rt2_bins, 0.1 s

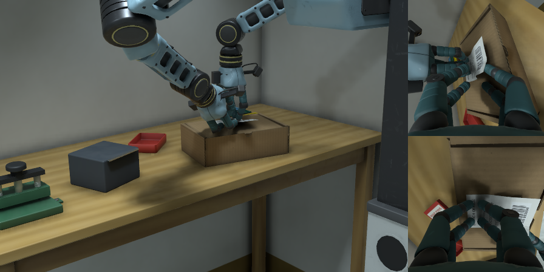R 572 -119 890, 3 -1 -100, -98 21 -3, 6, tips 19 -12 131, 19 10 131, -19 10 131, -19 -10 131. L 513 -57 910, 38 -75 -55, -56 29 -78, 23, tips 18 20 131, 19 -19 131, -19 -19 131, -19 19 131. Base. Camera -599 816 1274, 78 -56 -28, -59 -81 -2

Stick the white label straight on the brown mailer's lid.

0 128 128 128 128 128 128 241 128 128 128 128 128 128 128 128 128 128 128 128 127 128 128 128 128 128 206 128 128 128 128 128 128 128 128 128 128 128 128 128 128 128
